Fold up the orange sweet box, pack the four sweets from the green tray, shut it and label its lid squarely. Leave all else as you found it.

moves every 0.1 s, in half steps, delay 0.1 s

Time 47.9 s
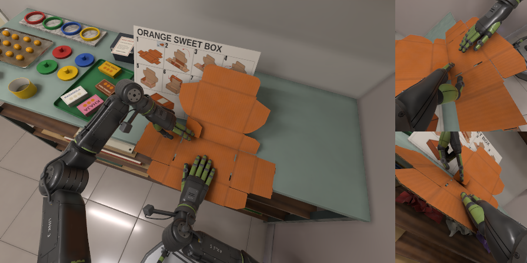C563 R505674287512593535532463587030t556604574i527643597m505653602r482645597l460623585e557661214 L478658330491600502402491517055t534422599i527356597m502347603r491462559l479462555e418630279

R499492497482496504500e511470523 L480492497500502500500m505498496
R503458499477496505500r502496505e523434546 L459480497500506500500m505499497
R515436505470496509500i501499501m505479517r501496504e527416551 L446478503500508500500m503500500
R530428510462498513500i500503497m503484511r499503497e527412547 L444482511500508500500m499502503
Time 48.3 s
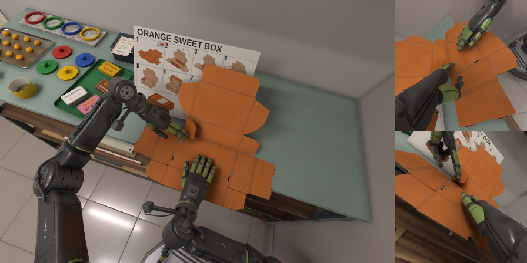C563 R505668287510596528532471590021t556604574i528640601m509641614r484641602l460623585e559654219 L471656330492600502402491520056t534422599i527356597m508346599r491462559l479462555e416628278

R538424513461500515500i499504496m502492505r499502497e525410540 L444486522500510500500m497502503
R537424515464500513500m496512491r499504495e521410532 L448490525500510500500m497501502
R525450508476500509500m494519486e510440520 L465494516
R506482500m494518485e502480507
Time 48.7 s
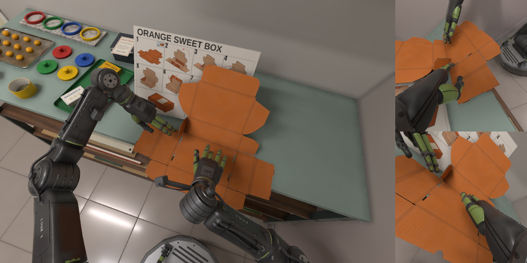C563 R513653290501600502534498594021t556604574i527643597m509637617r483643599l460623585e565635227 L459654335492600502404492526055t534422599i527356597m505347602r491462559l479462555e415625278

R499496496r500501499 Lm499500500
Rm499505494 L501496496
Rm500504495
Rm500503497 L501498498500502500500
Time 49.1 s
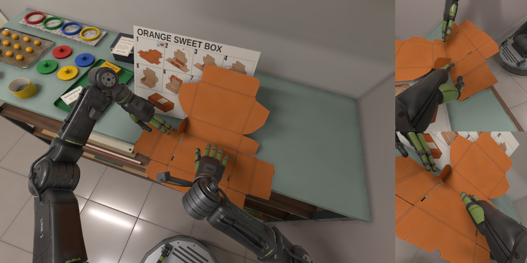C563 R513653290500600500534500594028t556604574i527644597m504651604r483645597l460623585e565633228 L459654336492600502404492526055t534422599i527356597m504347602r491462559l479462555e415625279

R503500499
hold
hold
R501498496
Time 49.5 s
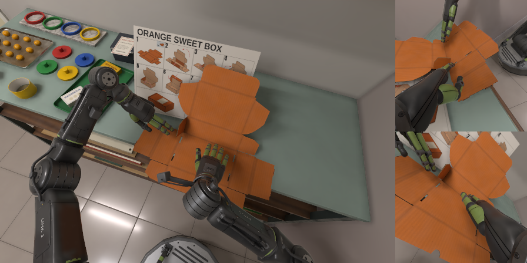C563 R513653290500600500534500594030t556604574i527644597m504654602r483645597l460623585e565633228 L459654336492600502404492527055t534422599i527356597m504347602r491462559l479462555e415625279

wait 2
Rt500499501i499497503m500499501
Rt502492506i494479518m499481515r500494506l500499501
Rt498480512i490448530m499434523r501461522l501481514
Rt489467512i491420524m501401493r505414510l508444517
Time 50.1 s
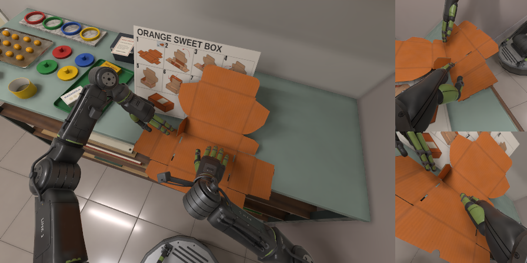C563 R513653290500600500534500594022t556600579i523631609m504642613r483641602l460622586e566633228 L459654336492600502404492527055t534422599i527356597m504347602r491462559l479462555e415625279

Rt475458504i497431510m503415456r507406467l515421489
Rt472461495i501453497m500457451r506439448l515439461
Ri500486497m500489476l511473463
Rt489488495m501499492l504496483
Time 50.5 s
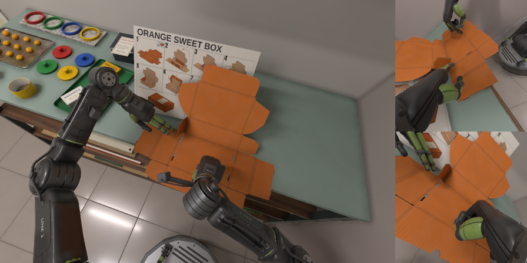C563 R513653290500600500534500594000t530554584i517551625m506544578r490540574l476539571e566633228 L459654336492600502404492527055t534422599i527356597m504347602r491462559l479462555e415625279

Rt494495498i500495499r500500496l501500494
R508502515500494500500t497498499i500498499r500500498l500500496e508484503 L498500480500496500500
R521506551496480501500i500498500e522458505 L489504446501488496500
R532508576493470502500t499499499e522438509 L478506419502482494500
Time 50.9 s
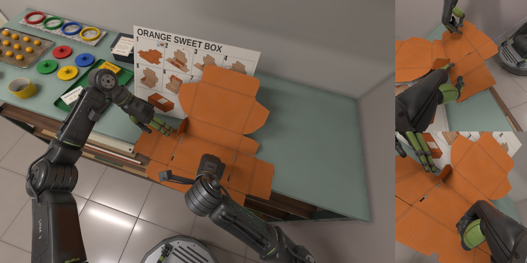C563 R514654293500600499530501595000t522545581i517548624m506544574r490540567l478538561e566632228 L458655333492600502403492525055t534422599i527356597m504347602r491462559l479462555e413625278

R530510580492468504500l500500499e511436510 L476504408500480494500
R527508566495472503500e499446510 L478504406499482491500
R518506540499482502500e499468504 L482506408499482491500
R511510518e495488503 L482506408499482491500e441356411
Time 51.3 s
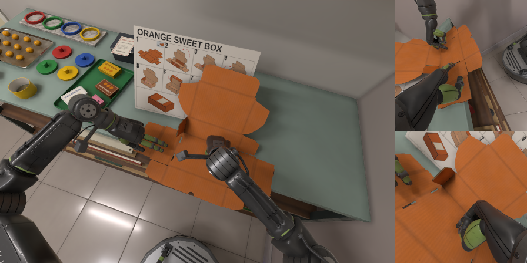C563 R520657309500600493509507599000t521544580i517547624m506544574r490540566l478538560e569619230 L453657313497600502401497511055t534422599i527356597m504347602r491462559l479462555e391618260

R506516506500498500500e496498501 L480506407499482491500e464362412
R502522501e496500501 L478506406499480491500
R498524499e498498499 L478508408498480493500
R499528496 L477508410498480493500
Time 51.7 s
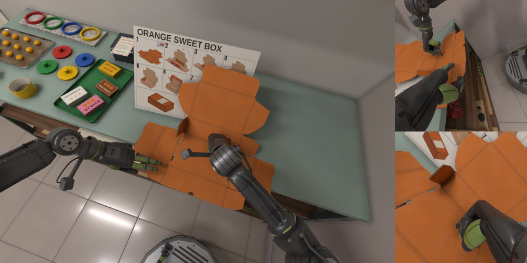C563 R521659311500600494507506600000t521544580i518545623m506544574r490540566l478538560e569617230 L449659293502600501400502497055t534422599i527356597m504347602r491462559l479462555e382589241

R500528494i500503501 L479510411498480493500
L484508429500484494500
L492502466
R497528495i499504501 L500500494
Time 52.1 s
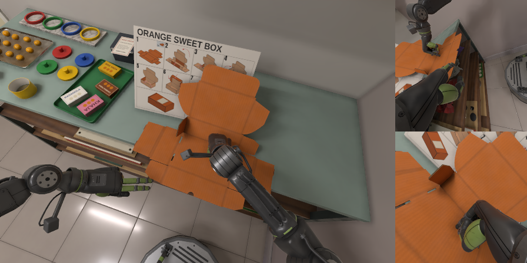C563 R521659311500600495507505600000t521544580i518544623m506544574r490540566l478538560e570616230 L445660276507600502402507484055t534422599i527356597m504347602r491462559l479462555e380578223

Ri499505502
R497528495496498501500t500501500
R498528493 L502498501
Ri498508503
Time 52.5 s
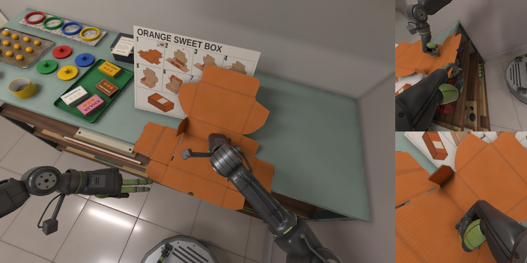C563 R521659311499600495507505600000t521544580i518543623m506544574r490540566l478538560e570616230 L445660276507600501402507484055t534422599i527356597m504347602r491462559l479462555e380578221

Ri498509503 L506516496501500498500
Ri498510503 L515554488500500494500
Ri498511503 L521572482501502490500
Ri498512504 L522562486501500490500
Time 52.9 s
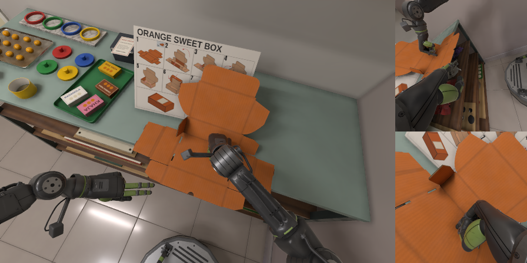C563 R521659311499600495507505600000t521544580i518544623m506544574r490540566l478538560e570616230 L447668274510599502402511484055t534422599i527356597m504347602r491462559l479462555e379581223

Ri498513504 L525542496501498490500
Ri498511503 L534528507503496486500
Ri498512503 L544522515504492482500e489554513
Ri498511503 L553520518505490478500e488566511
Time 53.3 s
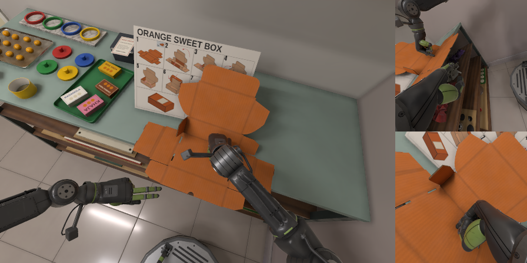C563 R521659311499600495507505600000t521544580i518545623m506544574r490540566l478538560e570616230 L454677273520598504404521482055t534422599i527356597m504347602r491462559l479462555e377590228

Ri498513504 L549516516504492480500e492566510
Ri497514505 L532508511502494488500
Ri498512504 L519498506503498492500
Ri497514505 L511492504
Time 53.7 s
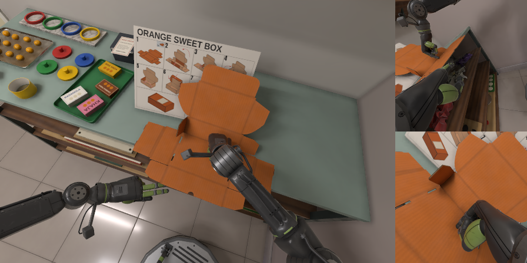C563 R521659311499600495507505600000t521544580i518545623m506544574r490540566l478538560e570616230 L462680276532595508408533478055t534422599i527356597m505347602r491462559l479462555e376602230

Ri498513504 L509482505m500499499e498506493
L507464504m499498498
L508448509501502503500m499497496
Ri497515504 L509442516501504509500m498495494
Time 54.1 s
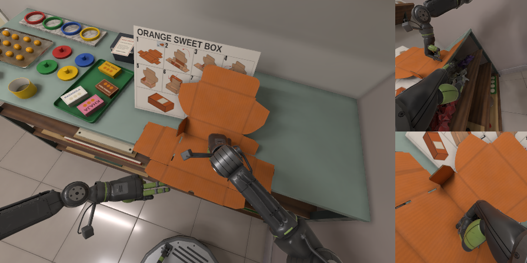C563 R521659311499600495507505600000t521544580i518545623m506544574r490540566l478538560e570616230 L464674277533594508408534479054t534422599i527356597m505349604r491462559l479462555e375603229

L513440525502502513500m498493491
Ri497516504 L516442533504502518500m497492490
L519448538506504521500m497492489
L521454545508504522500m496491488
